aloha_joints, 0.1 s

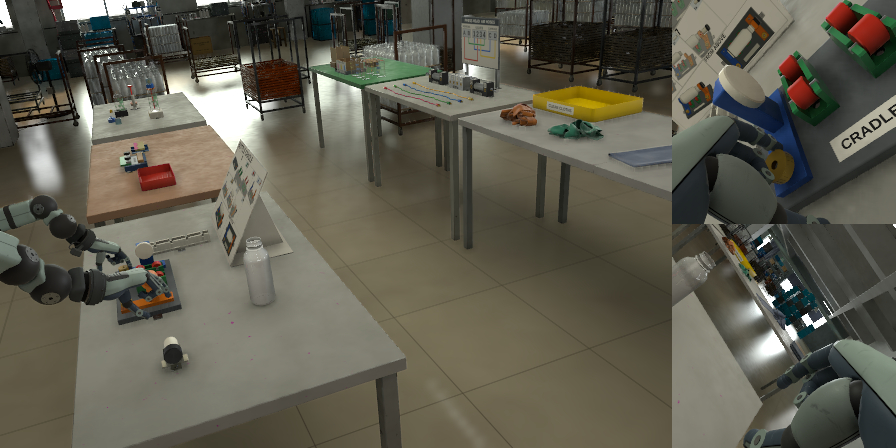R joints 159 24 14 134 6 35 -30, 518 -163 230, 47 5 -88, 85 27 46, 28, tips 12 11 104, 13 67 105, 6 36 62, -8 34 55. L joints 145 109 40 118 65 29 -70, 398 455 41, 1 0 -100, -97 -25 -1, 46, tips 13 -1 104, 12 -83 104, 6 -36 62, -8 -34 55. Torso joints 667. Base. Camera 570 -1231 794, 27 88 -40, 94 -34 -10
[2.527, 1.905, 0.704, 2.067, 1.129, 0.503, -1.230, 0.57, 0.013, -0.001, 0.104, 0.012, -0.083, 0.104, 0.006, -0.036, 0.062, -0.008, -0.034, 0.055, 2.769, 0.427, 0.236, 2.332, 0.099, 0.606, -0.526, 0.34, 0.012, 0.011, 0.104, 0.013, 0.067, 0.105, 0.006, 0.036, 0.062, -0.008, 0.034, 0.055, 0.667, 0.000, 0.000, 0.000]

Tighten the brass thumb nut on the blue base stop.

[2.511, 1.921, 0.718, 2.129, 1.156, 0.528, -1.183, 0.55, 0.013, -0.001, 0.104, 0.014, -0.079, 0.105, 0.006, -0.036, 0.062, -0.008, -0.034, 0.055, 2.770, 0.425, 0.237, 2.333, 0.100, 0.607, -0.523, 0.34, 0.012, 0.010, 0.105, 0.013, 0.067, 0.105, 0.006, 0.036, 0.062, -0.008, 0.034, 0.055, 0.667, 0.000, 0.000, 0.000]
